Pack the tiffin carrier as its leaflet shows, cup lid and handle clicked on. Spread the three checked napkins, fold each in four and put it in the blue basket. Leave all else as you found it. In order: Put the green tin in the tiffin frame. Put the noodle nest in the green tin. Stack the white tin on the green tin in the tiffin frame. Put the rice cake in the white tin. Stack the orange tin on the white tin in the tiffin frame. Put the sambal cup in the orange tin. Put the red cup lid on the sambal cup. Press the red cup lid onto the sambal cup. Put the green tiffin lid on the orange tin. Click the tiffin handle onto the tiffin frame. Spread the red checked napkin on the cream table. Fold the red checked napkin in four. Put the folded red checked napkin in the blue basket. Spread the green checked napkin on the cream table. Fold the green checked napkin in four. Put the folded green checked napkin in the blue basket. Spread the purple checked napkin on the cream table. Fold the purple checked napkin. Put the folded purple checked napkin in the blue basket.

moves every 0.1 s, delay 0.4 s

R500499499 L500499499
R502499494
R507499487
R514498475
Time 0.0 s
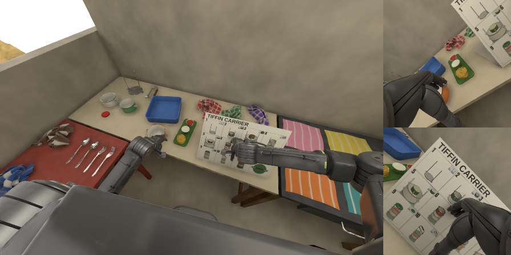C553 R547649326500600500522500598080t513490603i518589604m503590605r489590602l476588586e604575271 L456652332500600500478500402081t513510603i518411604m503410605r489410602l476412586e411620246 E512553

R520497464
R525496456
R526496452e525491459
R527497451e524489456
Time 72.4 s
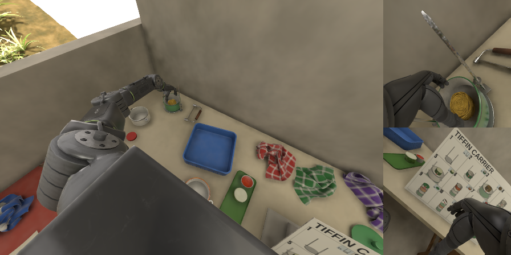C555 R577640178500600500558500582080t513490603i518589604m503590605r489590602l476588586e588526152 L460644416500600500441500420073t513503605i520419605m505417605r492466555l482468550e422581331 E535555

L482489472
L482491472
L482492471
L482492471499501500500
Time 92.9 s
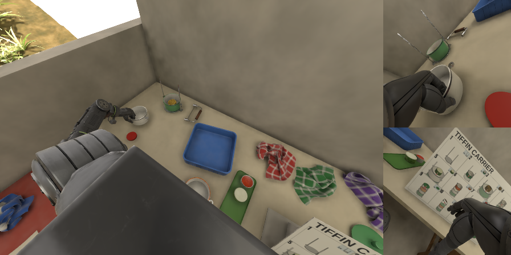C555 R578640178500600500558500582080t513490603i518589604m503590605r489590602l476588586e588526152 L403656375500600500428500430000t515468604i518456606m502460604r490461602l477457592e398597291 E535555

L501470500t498466479i498524487m502506496
L500476500t499463475i497526485m502508495r501505497
L500485500t499462474i497528484
hold
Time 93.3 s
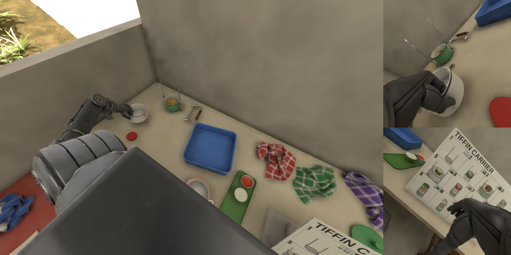C555 R578640178500600500558500582080t513490603i518589604m503590605r489590602l476588586e588526152 L403647376500600500428500430000t515467604i518456606m502460604r490461602l477457592e395594289 E535555

hold
hold
L501499500501500500500
hold
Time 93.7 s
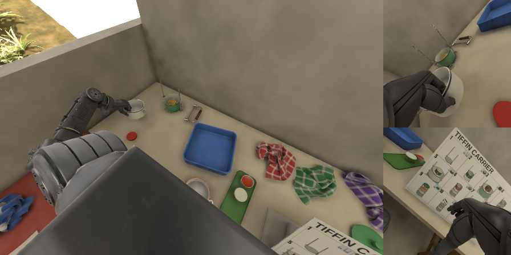C555 R578640178500600500558500582080t513490603i518589604m503590605r489590602l476588586e588526152 L403641376500600500428500430000t515467604i518456606m502460604r490461602l478458592e393592289 E535555

hold
L504492500501501499500
L509484502502502498500t498462474m502508495r501504498
L515472503503503497500e496493500
L520463505504504497500
L524457505505505496500t497462474m500506496
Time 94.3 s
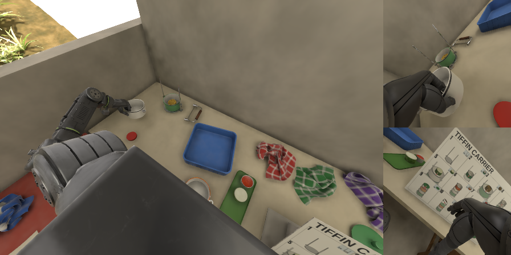C555 R578640178500600500558500582080t513490603i518589604m503590605r489590602l476588586e588526152 L403641376500600500428500430000t515467604i518456606m502460604r489461602l478458592e393592289 E535555

L525455506505505496500e493487504
L525454506505505496500e491482505
L526456507505505496500m498506497l501503499e492482508
L531462510503504496500
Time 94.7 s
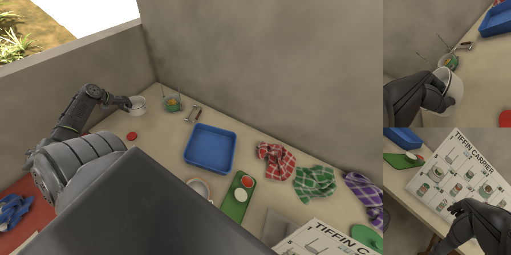C555 R578640178500600500558500582080t513490603i518589604m503590605r489590602l476588586e588526152 L408632377503600503426504433000t515467604i518456606m505460604r489461602l478458592e392590289 E535555

L536470514
L541475518501501498500t497463475m501507496
L543479520
L544480520
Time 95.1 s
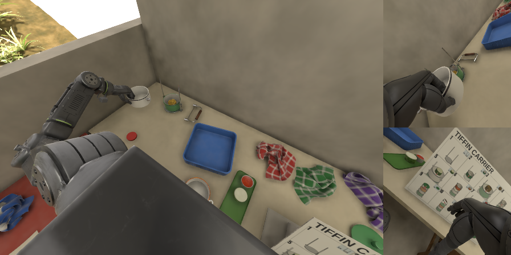C555 R578640178500600500558500582080t513490603i518589604m503590605r489590602l476588586e588526152 L417617380507599509422511438000t515467604i518456606m504459604r489461602l478458592e389584291 E535555

L544481520
L543482522m498505497l502503498e506469533
L542485524
L538491528
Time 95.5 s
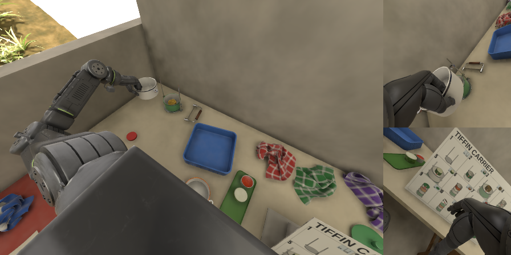C555 R578640178500600500558500582080t513490603i518589604m503590605r489590602l476588586e588526152 L430609385509599509422513439000t515467604i518456606m505460604r489461602l478458592e390579300 E535555

L533497531501501499500m501507496l501502499e514429540
L522500531501500500500e523412540
L514500529
L509500521m498505497
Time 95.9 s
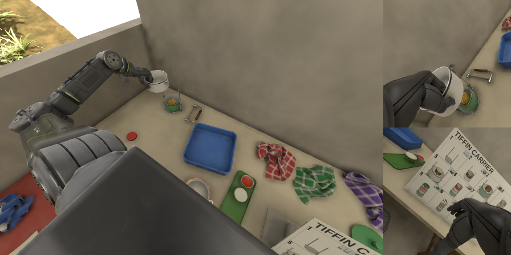C555 R578640178500600500558500582080t513490603i518589604m503590605r489590602l476588586e588526152 L445604393509599509422513439000t515467604i518456606m503460604r489461602l479458591e393567311 E535555

L506500512
hold
Lm500507496
hold
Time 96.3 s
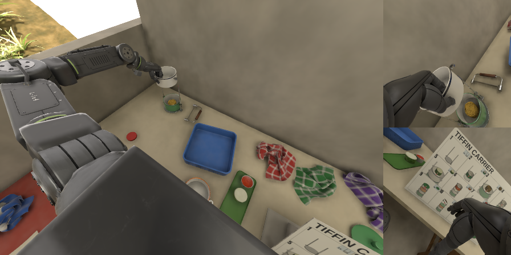C555 R578640178500600500558500582080t513490603i518589604m503590605r489590602l476588586e588526152 L453604402509599508421512440000t515467604i518456606m506460604r489461602l479458591e400543322 E535555

hold
hold
L500505499
L500510499500499500500
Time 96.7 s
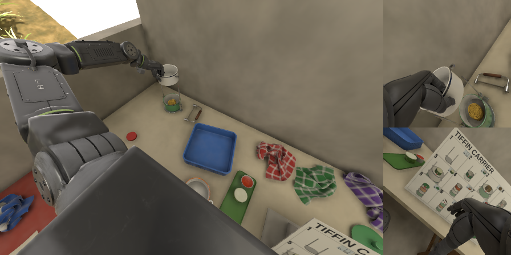C555 R578640178500600500558500582080t513490603i518589604m503590605r489590602l476588586e588526152 L454604405509599509421513440000t515467604i518456606m503460604r489461602l479458591e402541324 E535555

L499515499
L499516499
L499511499
hold
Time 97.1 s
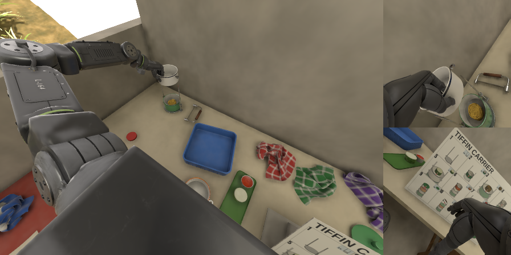C555 R578640178500600500558500582080t513490603i518589604m503590605r489590602l476588586e588526152 L454606405509599509421513439000t515467604i518456606m502460604r489461602l479458591e402542324 E535555

hold
hold
Li497528483m502508495l500502499
hold
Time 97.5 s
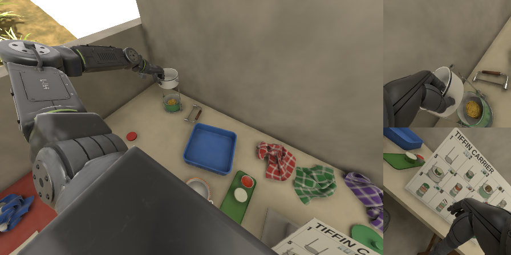C555 R578640178500600500558500582080t513490603i518589604m503590605r489590602l476588586e588526152 L454610405509599509422512439000t515467604i518456606m502460604r489461602l479458591e403543325 E535555

Lm501507496
Lm499504498
L500498498
Li497528483m502507496
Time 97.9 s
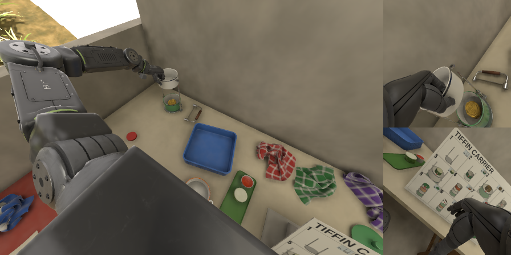C555 R578640178500600500558500582080t513490603i518589604m503590605r489590602l476588586e588526152 L454610405509599509422513439000t515467604i517456606m505460604r489461602l478458591e403543325 E535555

hold
L500499499m500506497
Lm498503498
hold
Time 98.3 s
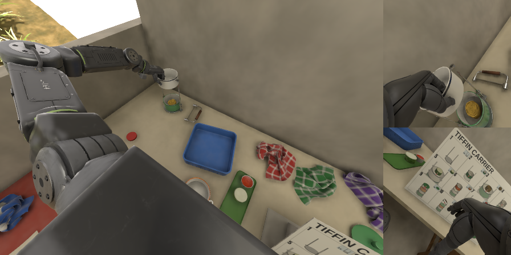C555 R578640178500600500558500582080t513490603i518589604m503590605r489590602l476588586e588526152 L454610404509599509422513439000t515467604i517456606m504460604r489461602l478458591e403543325 E535555

Lm500506497
L500499499
L500500499
L500502499
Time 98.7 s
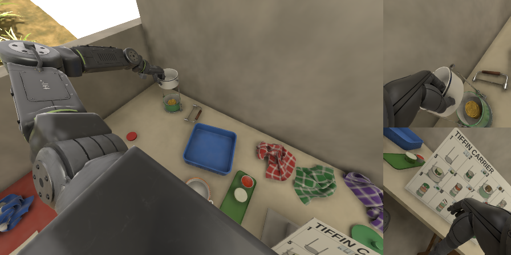C555 R578640178500600500558500582080t513490603i518589604m503590605r489590602l476588586e588526152 L454610404509599509422513439000t515467604i518456606m504460604r489461602l478457591e403543325 E535555

L500503499
L500504499
L500505499
L500505499
L500505499
L500505499
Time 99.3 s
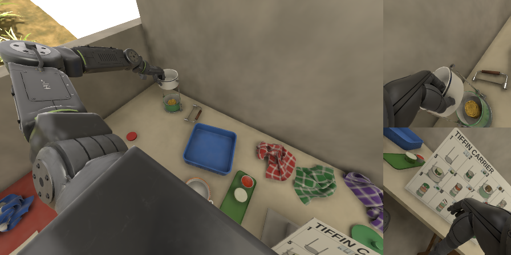C555 R578640178500600500558500582080t513490603i518589604m503590605r489590602l476588586e588526152 L454611404509599509422513439000t515467604i518456606m504460604r489461602l478457591e403543325 E535555

L500505499
L500505499
L500505499
L500505499
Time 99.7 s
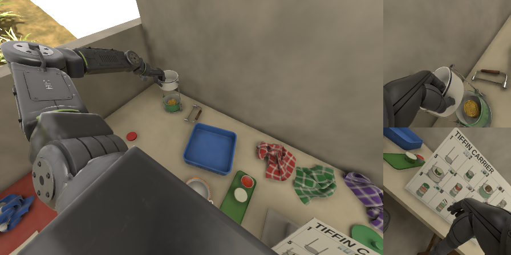C555 R578640178500600500558500582080t513490603i518589604m503590605r489590602l476588586e588526152 L454613404509599509422512439000t515467604i518456606m504460604r489461602l478457591e404543326 E535555

L500505499
L500505499
L500505499
L500505499
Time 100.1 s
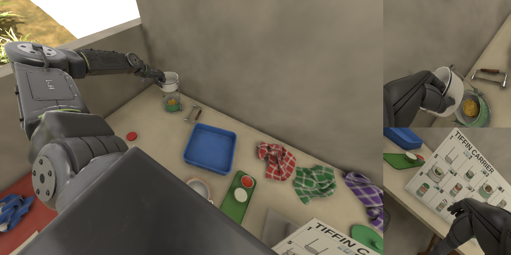C555 R578640178500600500558500582080t513490603i518589604m503590605r489590602l476588586e588526152 L454616404509599509422513439000t515467604i518456606m504460604r489461602l478457591e404544326 E535555

L500505499
L500505499
L500505499
L500505500l501503499
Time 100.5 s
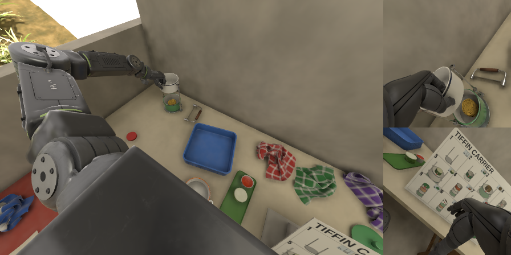C555 R578640178500600500558500582080t513490603i518589604m503590605r489590602l476588586e588526152 L454618404509599509422513439000t515467604i518456606m504460604r489461602l478457591e405545327 E535555

L500505499
L500505499
L499504499
hold
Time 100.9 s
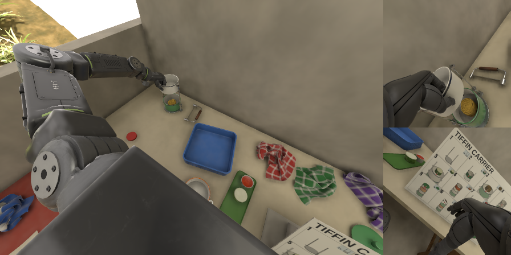C555 R578640178500600500558500582080t513490603i518589604m503590605r489590602l476588586e588526152 L454620404509599509422513439000t515467604i518456606m504460604r489461602l478457591e406545327 E535555

hold
hold
L500499499
hold
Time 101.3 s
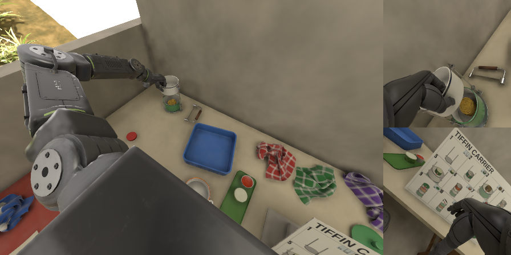C555 R578640178500600500558500582080t513490603i518589604m503590605r489590602l476588586e588526152 L454622405509599509422513439000t515467604i518456606m504460604r489461602l478458591e406546328 E535555

hold
L500502499
L500505499
L500510499l502503498
L500512499
L500513499
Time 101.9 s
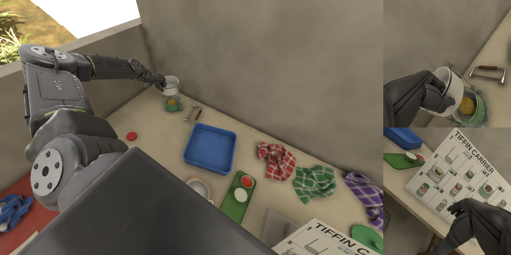C555 R578640178500600500558500582080t513490603i518589604m503590605r489590602l476588586e588526152 L454622405509599509422513439000t515467604i518456606m504460604r489461602l478458591e406546328 E535555

L500510499
L500506498l500502499
hold
hold
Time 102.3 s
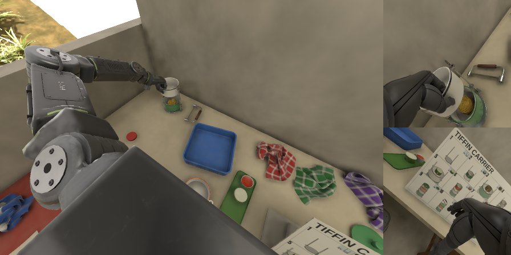C555 R578640178500600500558500582080t513490603i518589604m503590605r489590602l476588586e588526152 L454627405509599509422513439000t515467604i518456606m504460604r489461602l479458591e408548329 E535555

hold
hold
L500499499
hold
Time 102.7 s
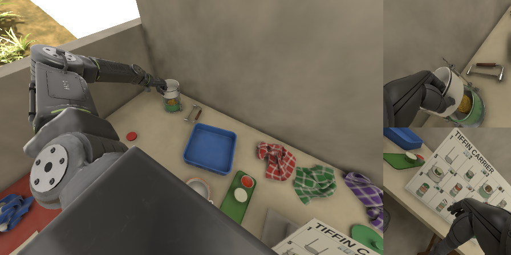C555 R578640178500600500558500582080t513490603i518589604m503590605r489590602l476588586e588526152 L454628404509599509422513439000t515467604i518456606m504460604r489461602l478458591e409547330 E535555

L500500498
L500501498
hold
hold
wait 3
